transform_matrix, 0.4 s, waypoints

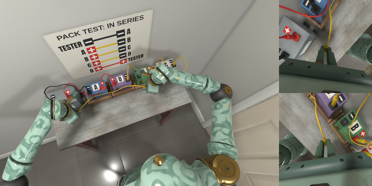R 575 -145 140, 20 17 -96, 89 -45 11, 11. L 572 239 134, 19 -18 -97, -91 -40 -11, 11. Base. Camera 255 54 922, 36 -17 -92, -36 -93 4
right matrix: 0.413 0.888 0.204 0.575 0.879 -0.447 0.166 -0.145 0.238 0.110 -0.965 0.140; gripper: 0.011
left matrix: 0.364 -0.912 0.188 0.572 -0.902 -0.395 -0.175 0.239 0.234 -0.106 -0.967 0.134; gripper: 0.011
base: 0.000 0.000 0.000

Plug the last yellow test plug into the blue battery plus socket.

right matrix: 0.413 0.805 0.427 0.589 0.660 -0.587 0.468 -0.141 0.627 0.088 -0.774 0.170; gripper: 0.000
left matrix: 0.375 -0.834 0.405 0.588 -0.678 -0.544 -0.494 0.161 0.632 -0.089 -0.769 0.163; gripper: 0.000
